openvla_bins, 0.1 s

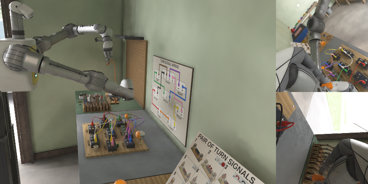R -172 61 1674, 5 49 87, -99 -7 9, 7, tips 16 34 134, 17 67 136, 7 47 80, -11 43 71. L -215 -220 1600, 13 95 28, -10 -26 96, 1, tips 16 -38 134, 18 -61 136, 7 -49 67, -11 -47 60. Base. Camera 680, 3 -96 -27

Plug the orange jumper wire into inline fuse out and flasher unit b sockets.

128 128 128 128 128 128 4 129 130 128 128 126 128 128 128 128 128 128 128 128 128 128 128 128 128 0 128 128 128 128 128 128 128 128 128 128 128 128 128 128 128
